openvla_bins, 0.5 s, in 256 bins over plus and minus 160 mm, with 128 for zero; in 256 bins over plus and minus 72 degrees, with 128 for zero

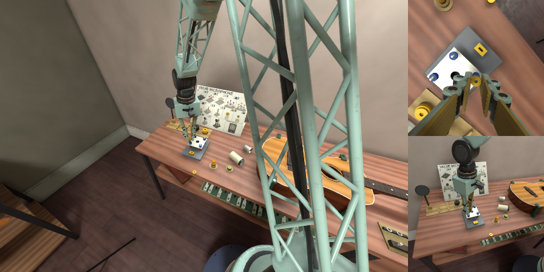R -85 4 809, 0 74 67, -97 16 -18, 18. Base. Head -5 42. Camera 653, 0 -74 -67

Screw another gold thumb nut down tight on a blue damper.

128 132 132 128 128 128 0 128 128 128 128 128
